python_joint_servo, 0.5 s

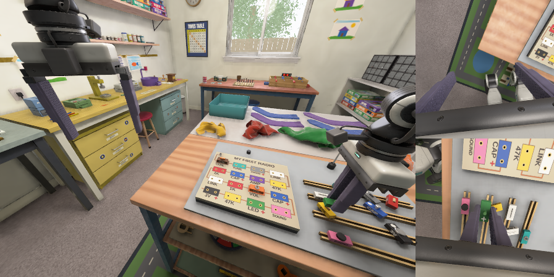R joints 88 93 -68 128 -78 106 -21, 295 -396 96, 0 -1 -100, 85 -53 0, 19. L joints 139 19 -122 70 -44 97 -140, 487 147 277, 0 0 -100, 0 -100 0, 128. Torso joints 199. Base. Camera 157 -20 430, 83 -19 -53, -22 -97 0
right.servo_j([1.538, 1.621, -1.190, 2.233, -1.355, 1.845, -0.370])
right.gripper.move(0.019)
left.servo_j([2.434, 0.336, -2.121, 1.220, -0.765, 1.698, -2.437])
left.gripper.move(0.128)
torso.move(0.199)
base.move(0.000, 0.000, 0.000)

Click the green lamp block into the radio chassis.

right.servo_j([1.598, 1.136, -1.284, 2.191, -1.376, 1.814, 0.069])
right.gripper.move(0.000)
left.servo_j([2.432, 0.339, -2.120, 1.225, -0.766, 1.695, -2.435])
torso.move(0.200)
